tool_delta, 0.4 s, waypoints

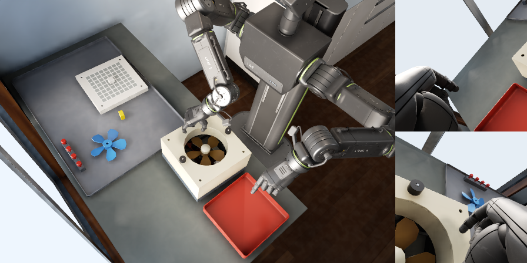R 33 966 601, 0 100 1, -99 0 -16, 33, tips 13 8 104, 12 70 105, 5 37 62, -9 34 55, -18 33 50. L 240 849 355, 0 100 0, 88 0 47, 61, tips 13 11 103, 13 -89 104, 5 -36 63, -8 -33 56, -18 -33 50. Base. Camera 1138, 4 85 52, 100 -5 0

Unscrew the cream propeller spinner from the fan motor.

R547462540501501507501t500500500i500500500m500500500r500500500l501500499 L500500500500500500501t500500500i500500500m500500500r500500500l500500501 B500500500
